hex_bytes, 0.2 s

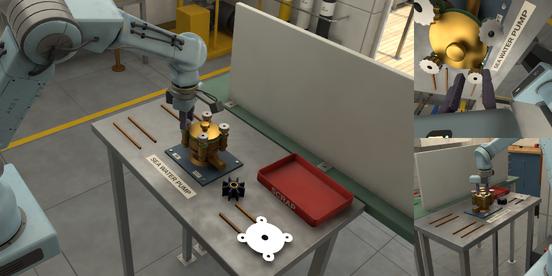R -32 598 847, 0 100 0, -35 0 -94, 34. Base. Camera 717, 3 60 80, 100 -4 0

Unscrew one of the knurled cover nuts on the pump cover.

7BD81A7FD7FE802CFE882800800800
